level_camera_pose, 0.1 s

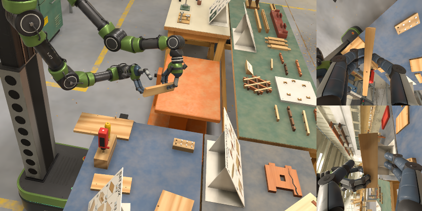R 37 984 1348, 61 7 -79, -21 97 -8, 70, tips 0 -44 145, 12 43 147, -12 43 147. L 141 990 1362, -27 96 0, 58 17 -79, 9, tips 0 12 144, 12 -14 146, -12 -14 146. Base. Camera 2108, 6 64 77, 100 -9 0
R509746587561507421479597492070t500500500i500500500m500500500 L535748591473596500558517421009t500500500i500500500m500500500 B500500500

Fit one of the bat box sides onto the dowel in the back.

R503746579561499421484598486070 L535747591473596500558517421000t500470482i500526487m500527486
